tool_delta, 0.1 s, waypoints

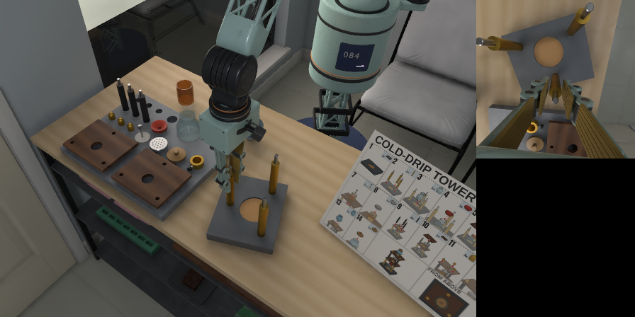R -13 813 665, 0 100 0, -62 0 -78, 29. Base. Camera 1774, 1 74 67, 100 -1 0

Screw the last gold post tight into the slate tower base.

R500500500500500458500 B500500500
